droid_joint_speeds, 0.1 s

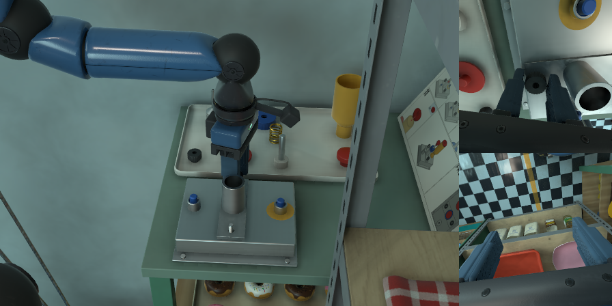R joints 20 -12 119 0 -107 -20, 341 -310 161, 0 0 -100, 0 100 0, 94. L joints 1 4 85 0 -88 164, 459 221 62, 0 0 -100, -27 -96 0, 32. Torso joints 845. Base. Camera 518 -504 682, -7 78 -62, 100 9 -1

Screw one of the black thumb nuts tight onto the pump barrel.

[0.00, 0.00, 0.00, 0.00, 0.00, 0.00, 0.00, 0.00, 0.01, -0.03, 0.00, 0.01, 0.06, 1.00, 0.000, 0.000, 0.000, 0.00]
